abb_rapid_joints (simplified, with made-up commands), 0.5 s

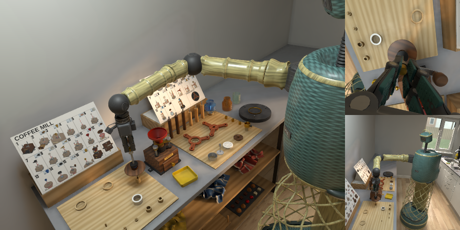R joints 93 32 86 82 -88 -89 38, 867 -125 241, 1 -1 -100, 22 -98 1, 13. Torso joints 710. Base. Camera 585 813 968, 6 -85 -52, -99 0 -11
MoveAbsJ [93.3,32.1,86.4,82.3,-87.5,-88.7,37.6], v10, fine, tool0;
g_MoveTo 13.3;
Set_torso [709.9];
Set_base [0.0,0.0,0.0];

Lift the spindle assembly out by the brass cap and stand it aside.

MoveAbsJ [93.0,32.1,85.7,82.4,-87.8,-87.8,37.7], v30, fine, tool0;
g_MoveTo 0.4;
Set_base [0.1,0.0,0.0];
